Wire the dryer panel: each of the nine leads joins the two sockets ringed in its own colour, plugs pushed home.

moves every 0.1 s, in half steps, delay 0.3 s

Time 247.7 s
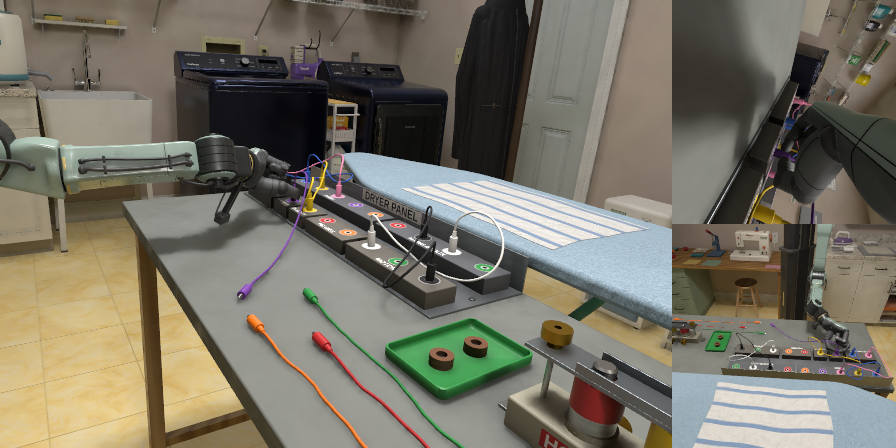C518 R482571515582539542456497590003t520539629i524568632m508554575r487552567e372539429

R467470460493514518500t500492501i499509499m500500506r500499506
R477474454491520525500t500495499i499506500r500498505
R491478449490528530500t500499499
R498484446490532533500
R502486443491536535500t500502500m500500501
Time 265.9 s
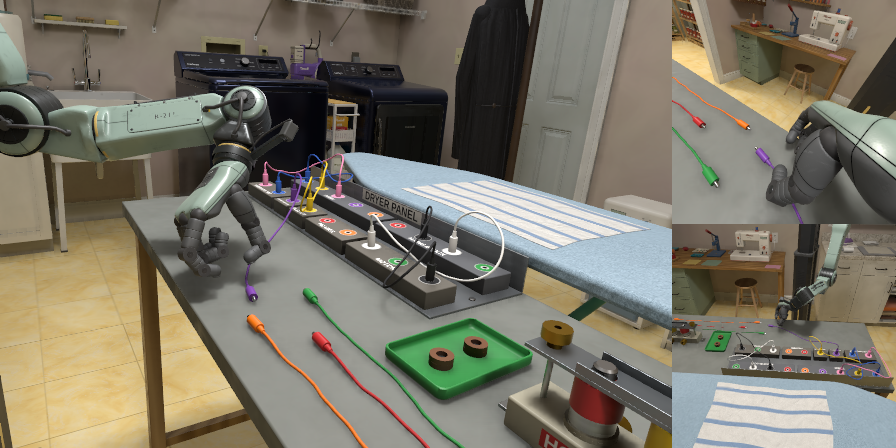C518 R468576418535590475432506427026t522525628i522587630m508553590r487548579e380531448

hold
R505504496498506501500t500502500i500498500
R511510494498512501500t500505500i501496500
R520518490498520504500i501496500
R525524486496524505500t500504500i501496500
R525526486496524505500i500496500
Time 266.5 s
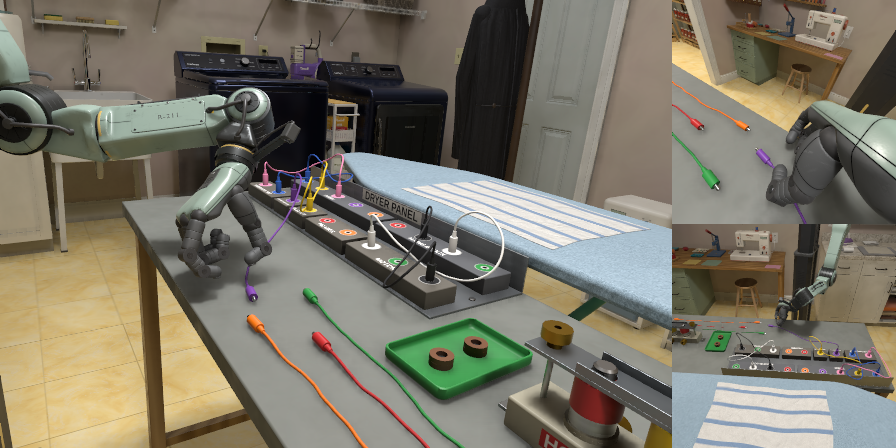C518 R468577417533590473429505429025t522526629i522586630m508553590r487548579e382530448

R519526488498520504500t500502500i500496500
R512520493498512501500t500502500i500496501
R505514496498506501500t499503500i500496501
Ri500496501
R499510498t499503501i500496501
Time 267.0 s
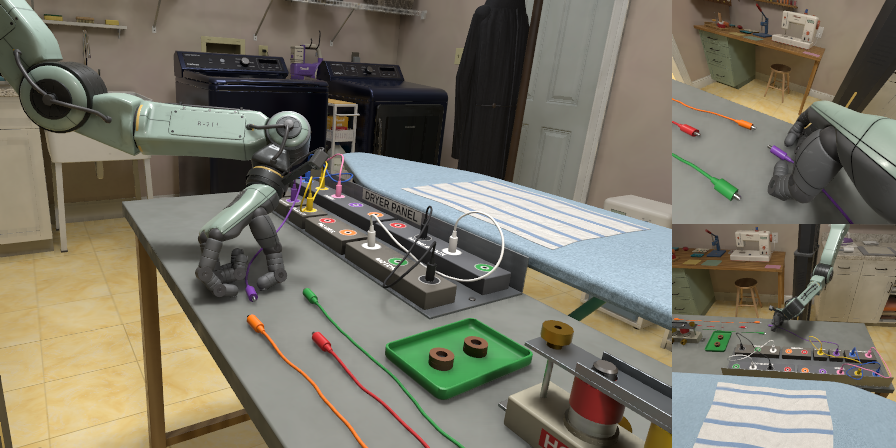C518 R473584413524591465417500445016t523531628i523580630m508553590r487548580e397521448

Rt500504500i501495500
Ri501495500
Rt500504500i501495500
Ri500496501
Rt499503501i500496501
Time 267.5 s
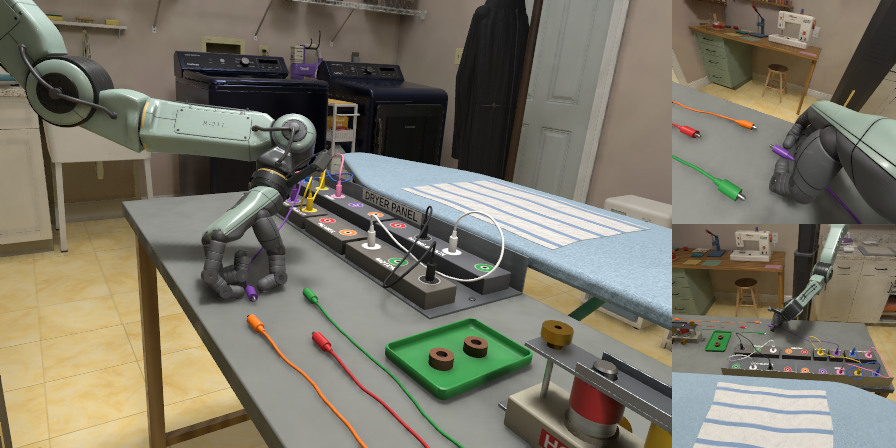C518 R474584413523590464416500446008t523535628i524572630m508553590r487548579e400519448

Rt499503501i500496501
Rt499504501i500496501
Rt499501500i500499499
Rt500505498i501495497m500500497r500500497
Rt500509495i502491494m500499496r500500496
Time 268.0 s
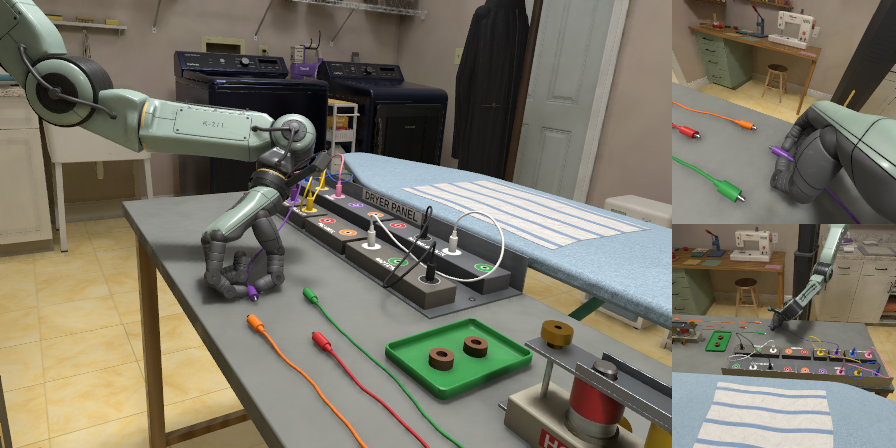C518 R474584413523590464416500446003t523539628i525567631m508553590r487548579e400519448

Rt500512495i502489494
R498502501501496502500t501514494i503487492m500500496r500500497
R498492504501488502500m500500496r500500497
R500480510504476502500t502515494i503485492m500500496r500500497
R505468516505464504500t502512496i502488494m500500496r500501497
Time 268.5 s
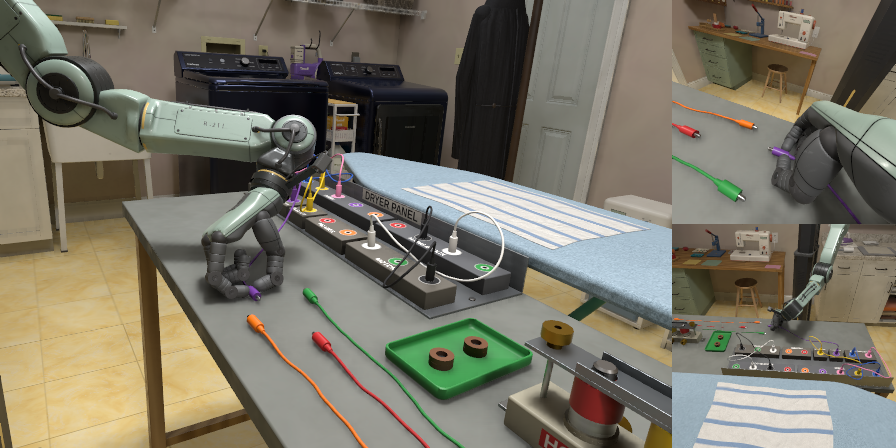C518 R474584413523591465416500446000t522541627i525566629m508552585r487548575e400519448

R511464527507448509500t501507498i501492497m500500496r500501497
R516468541511434514500t502508497m500500496r500501497
R522474548511428517500t502510496i502490494m500500497r500501497
R525478552508426519500t503512494i503487492m500501497
R526480556506424521500t502514493i503486491r500501498
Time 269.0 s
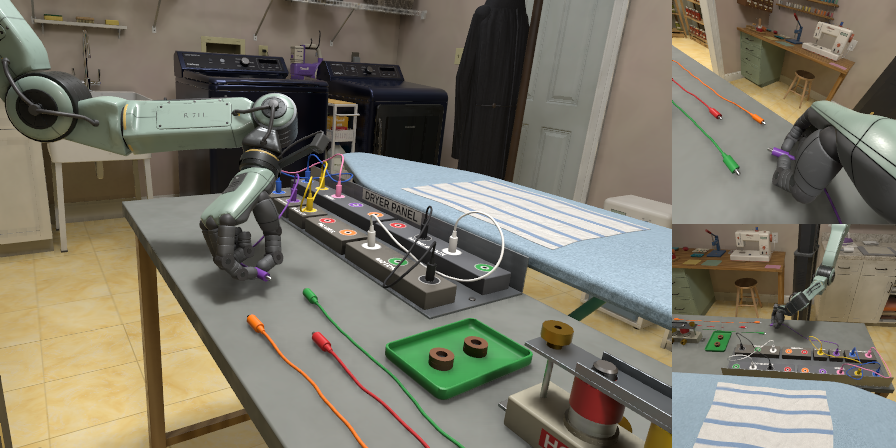C518 R476577419527594479439500421000t522541628i525566631m508552579r487549571e391525449

R525484559504420525500t503516492i504485490m500502499r500502499
R527486558500418526500i503485490
R528486559496418524500t503517492i504483490
R528488562492420522500
R529488564490420520500
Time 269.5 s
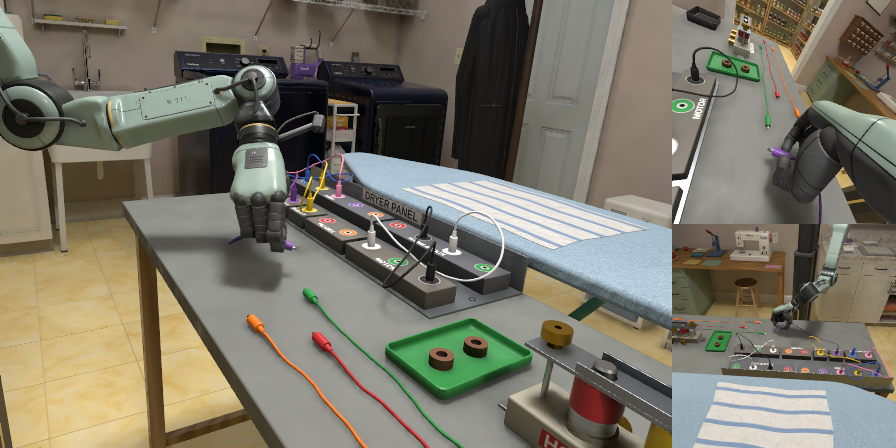C518 R482572435513599501508500400000t522541628i525566630m508554576r487552568e384529451

R530488565486418518500
R531488562484416515500
R529490564483416513500
R529490566480418510500
R527490565476418506500
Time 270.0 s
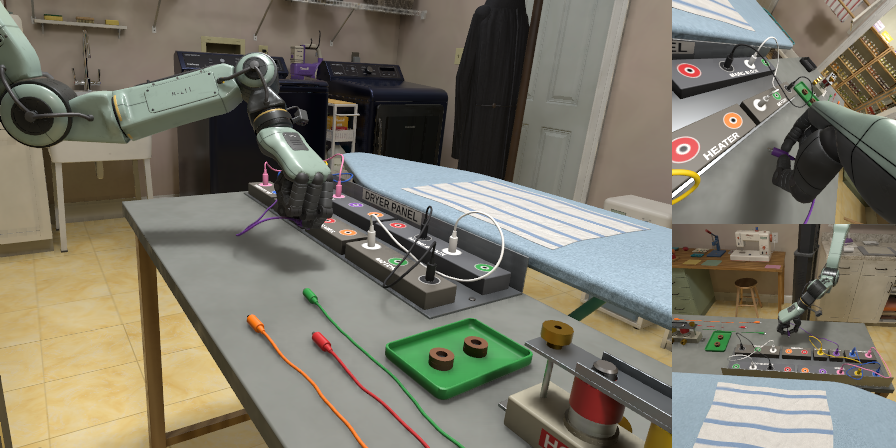C518 R490568453493599489581500441000t522541628i525565631m508554576r487552568e385528454

R527490565477418503500
R525492564479420499500
R525492562479424496500
R524492560482426493500
R523492558484428492500
